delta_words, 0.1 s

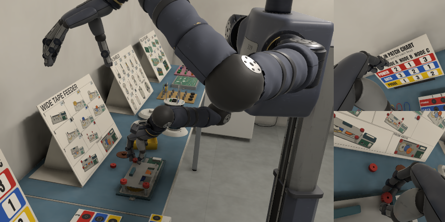R -63 649 1237, 0 100 0, -69 0 72, 18, tips 14 31 124, 23 65 126, 7 64 125, -10 43 56, -22 42 51. L -168 197 800, 0 100 0, 99 0 10, 96, tips 15 12 123, 21 -106 124, 4 -106 125, -13 -107 122, -28 -104 102. Base. Camera 699, 3 35 94, 100 -7 0

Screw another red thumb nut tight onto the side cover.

R away 1 ccw 20 open 6t500497500i500502500m500503500r500500500l501499501 L away 1 tipaway 0 B500500500
